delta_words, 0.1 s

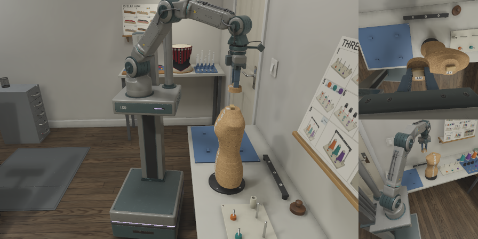R 224 323 1038, -1 100 1, 1 1 -100, 27. Base. Camera 740, -1 42 91, 100 2 0

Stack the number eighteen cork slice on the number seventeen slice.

R left 13 down 2 near 52 tipaway 0 close 8 B500500500
